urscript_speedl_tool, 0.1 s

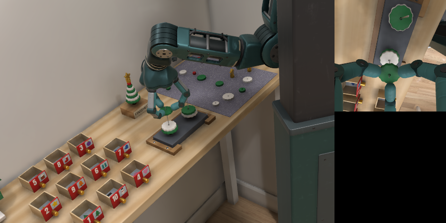R -115 642 962, 0 100 0, 54 0 -84, 29, tips 0 -25 137, 19 11 137, -18 11 136. Base. Camera 1592, -10 55 83, 99 17 0

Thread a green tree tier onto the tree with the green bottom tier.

speedl(in_tool([0.007, -0.001, 0.089, 0.00, 0.00, 0.00]), a=5)
rq_move(231)
set_thumb([0.000, 0.000, 0.000])
set_index([0.000, 0.000, 0.000])
set_middle([0.000, 0.000, 0.000])
set_base([0.000, 0.000, 0.00])
